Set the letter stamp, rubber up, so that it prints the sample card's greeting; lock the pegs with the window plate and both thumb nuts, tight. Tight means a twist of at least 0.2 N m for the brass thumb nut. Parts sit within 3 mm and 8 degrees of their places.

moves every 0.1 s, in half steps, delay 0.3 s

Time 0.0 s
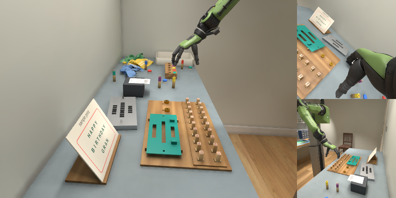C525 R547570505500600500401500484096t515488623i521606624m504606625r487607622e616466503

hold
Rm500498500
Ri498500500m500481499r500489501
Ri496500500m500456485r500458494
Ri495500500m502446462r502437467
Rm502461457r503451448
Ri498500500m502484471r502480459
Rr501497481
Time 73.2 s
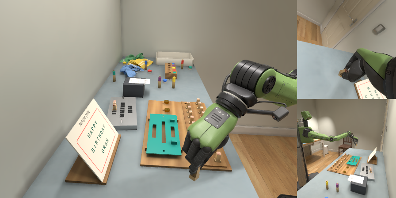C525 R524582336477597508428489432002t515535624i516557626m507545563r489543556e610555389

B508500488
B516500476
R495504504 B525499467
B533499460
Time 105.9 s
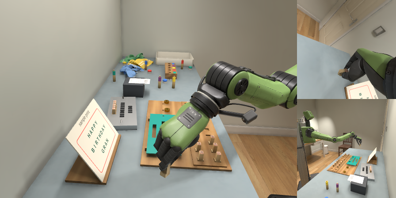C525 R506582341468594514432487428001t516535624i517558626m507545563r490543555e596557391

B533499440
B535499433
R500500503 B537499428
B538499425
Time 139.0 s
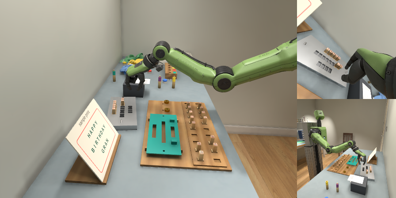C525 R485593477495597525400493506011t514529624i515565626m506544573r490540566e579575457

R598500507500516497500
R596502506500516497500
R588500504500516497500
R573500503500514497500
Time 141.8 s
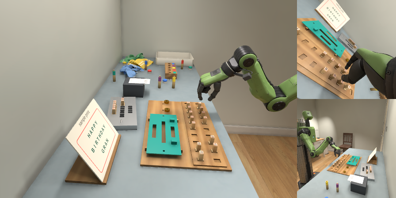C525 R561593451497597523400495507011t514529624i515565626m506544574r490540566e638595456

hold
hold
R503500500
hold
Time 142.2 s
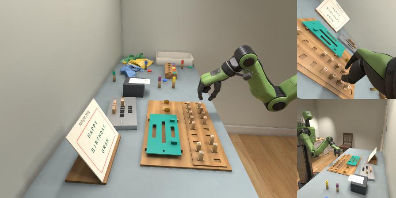C525 R561593451497597523400495507011t514529624i515565626m506544574r490540566e638595456

hold
hold
R499524502t501499500i500501500
R499550502
R499558502498500499500t500499500
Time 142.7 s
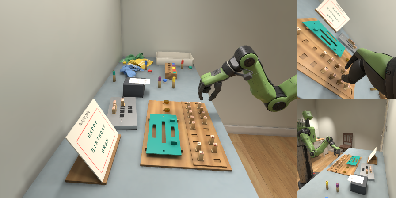C525 R561593451497597523400495507011t514529624i515565626m506544574r490540566e638595456

R498552499
R498544499
R500538500499500502500
R500530500
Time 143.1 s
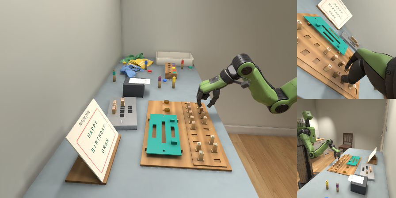C525 R561602451498597523400496507012t515528624i515566626m506544574r490540566e642598456

R501522498
R501512498
R498504499500500500500
R498500499
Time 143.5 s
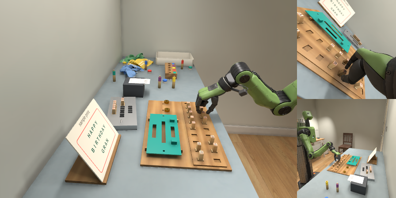C525 R561610451497598522400496507013t515527624i515566626m506544574r490540566e646601457

hold
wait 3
Rt500505500i500494500
hold
Rt500505500i501494500
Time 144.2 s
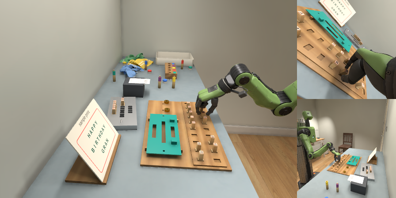C525 R561611451497598521400496507013t515527624i515566626m506544574r490540566e647601457

Rt500504500i501494500
Rt500504500i501494500
Rt500501500i500497499
Rt501505498i501493497m500500499r500500499
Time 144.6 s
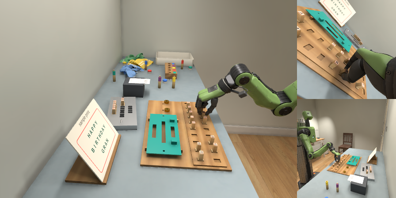C525 R561611451497598521400496507004t515533624i516560626m506544574r490540566e647601457

Rt501511496i502488495m500500497r500500497
Rt501515495i502486495
Rm500500497r500500497
R500490500m500500497r500500497
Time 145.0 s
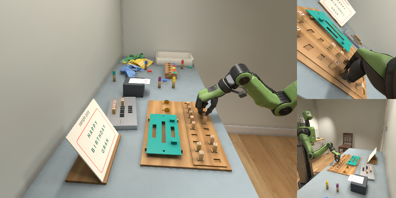C525 R561611451497598521400496507003t515533624i516557625m506544574r490540565e647601457

R500472500m500500497r500500497
R498450496503498500500m500500497r500500497
R495436494504494501500
R480432480503490502500t502514495m500500497r500501497
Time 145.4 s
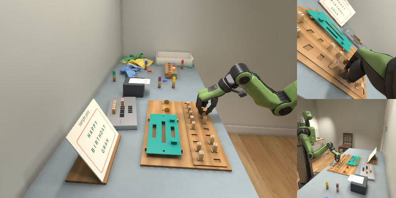C525 R561609451497598522400496507002t515534624i516557625m506544570r490540561e647601457

R461436462499486502500
R445446447497482500500m500500497
R435460437496480502500m500500497r500501499
R430476433495480504500
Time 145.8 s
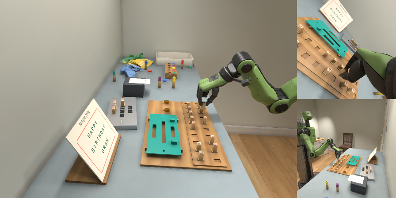C525 R558597448495597523400494502001t515534624i516557626m506544566r490541558e640597455

R429484432495480504500
R427490431496480505500m500501499r499501499
R425496430496482505500
R427500428496482505500
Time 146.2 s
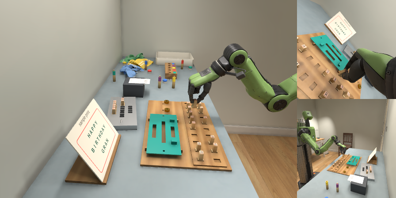C525 R544589435491598519401493488001t515534624i516557626m506544563r490542556e629589443

R428500429498482506500
R433500433501482506500
R436500438501484506500
R443500446501486506500
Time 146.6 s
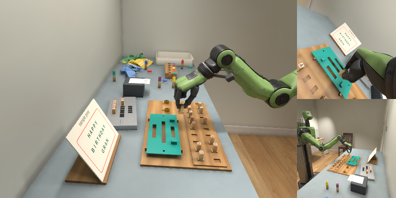C525 R528588420487598516404491475002t515534624i516557626m507545562r489543555e621579433

R449502451502488504500
R464502465502490504500
R483500482
hold
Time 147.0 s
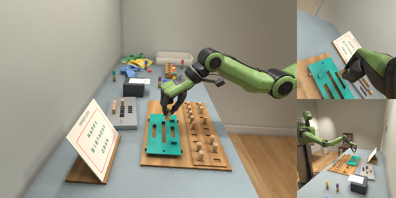C525 R515588408483597515407489464002t515534624i516557626m507545562r489543555e614566425

hold
hold
hold
hold
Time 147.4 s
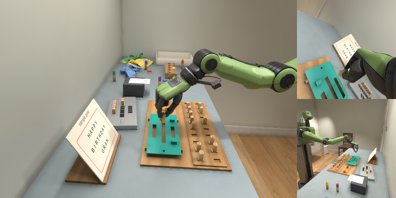C525 R512588405481597515409488461002t515534624i516557626m507545562r489543555e612558423

hold
R497502500
hold
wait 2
B501500499
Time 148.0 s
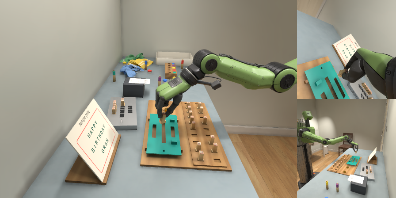C525 R512588405481597515409488461002t515534624i516557626m507545562r489543555e612558423

B507500494
R500500500 B519500483
B534499471
R493506502 B547498460
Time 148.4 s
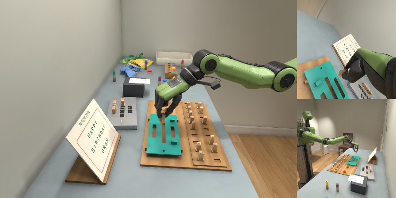C525 R511588405481597515409488461002t515534624i516557626m507545562r489543555e612558423

R495506504 B556498454
B561497450
B563497447
B562497447
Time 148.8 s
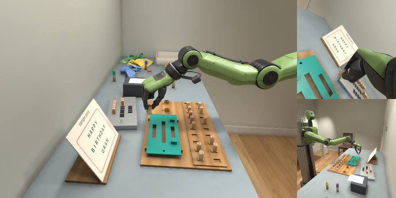C525 R497588422482597517405488470002t515534624i516557626m507545562r489543555e602558429

B556498453
B548498459
B537499469
B524499480
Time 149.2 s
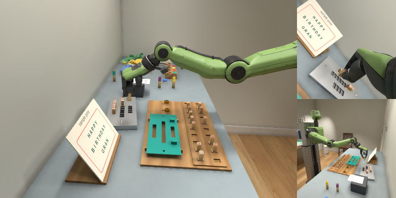C525 R478589452485597519402488485002t515534624i516557626m507545562r489543555e582559443

R502496497
R504496495
hold
hold
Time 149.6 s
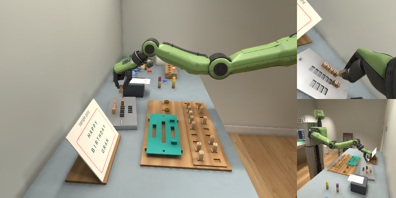C525 R469589470487597520401488493002t515534624i516557626m507545562r489543555e571558454

hold
hold
hold
hold
